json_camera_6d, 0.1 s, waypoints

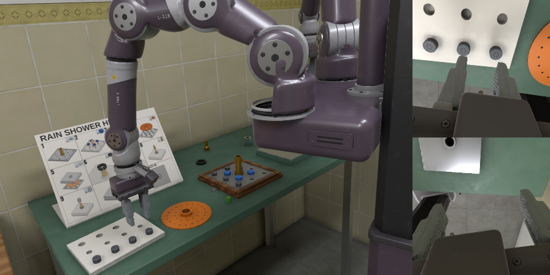R 403 -244 1262, 9 95 31, 61 -30 74, 94. L -178 206 837, 11 94 31, 78 -27 56, 36. Base. Camera 510, -10 -95 -31
{"right": {"position": [0.403, -0.244, 1.262], "rotation": [-0.788, -0.119, 0.604, 0.608, -0.297, 0.736], "gripper": 0.094}, "left": {"position": [-0.178, 0.206, 0.837], "rotation": [-0.615, -0.182, 0.767, 0.781, -0.274, 0.561], "gripper": 0.036}, "base": [0.000, 0.000, 0.000]}

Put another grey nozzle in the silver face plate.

{"right": {"position": [0.404, -0.244, 1.262], "rotation": [-0.788, -0.113, 0.605, 0.608, -0.301, 0.735], "gripper": 0.094}, "left": {"position": [-0.240, 0.229, 0.789], "rotation": [-0.609, -0.180, 0.772, 0.786, -0.266, 0.558], "gripper": 0.036}, "base": [0.000, 0.001, 0.000]}
